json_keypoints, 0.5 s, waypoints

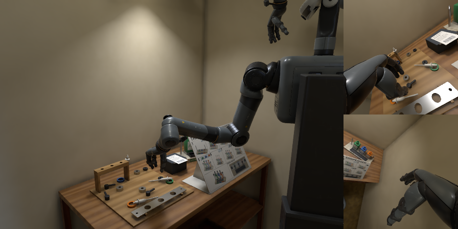R 387 116 761, -7 -39 -92, 89 39 -23, 96, tips 17 -13 122, 29 106 123, 6 107 125, -18 107 121. L -12 629 167, 11 2 -99, -48 -87 -7, 36, tips 16 -21 123, 26 -73 125, 6 -73 125, -13 -40 66. Base. Camera -967 267 653, 93 29 -23, 29 -96 -1
{"right": {"points": [394.6, 163.6, 870.7, 335.0, 93.8, 774.1, 438.4, 139.1, 747.3], "thumb": [16.8, -12.8, 121.9], "index": [29.1, 106.0, 123.5], "middle": [5.6, 107.0, 124.6], "ring": [-18.0, 106.8, 121.1]}, "left": {"points": [-24.6, 627.1, 286.6, -25.3, 605.2, 165.3, 1.5, 653.8, 169.2], "thumb": [16.3, -20.7, 123.2], "index": [25.9, -72.7, 124.7], "middle": [5.6, -72.8, 124.7], "ring": [-13.1, -40.3, 66.4]}, "base": [0.0, 0.0, 0.000]}

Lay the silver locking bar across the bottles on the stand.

{"right": {"points": [395.1, 163.6, 870.8, 335.5, 93.8, 774.1, 438.9, 139.0, 747.3], "thumb": [16.8, -12.7, 121.9], "index": [29.1, 105.9, 123.5]}, "left": {"points": [-47.1, 603.4, 270.8, -57.7, 578.4, 150.6, -30.5, 627.3, 151.0], "thumb": [16.4, -21.0, 123.1], "index": [25.8, -73.5, 124.7], "middle": [5.6, -73.1, 124.3], "ring": [-13.2, -40.2, 66.1]}}
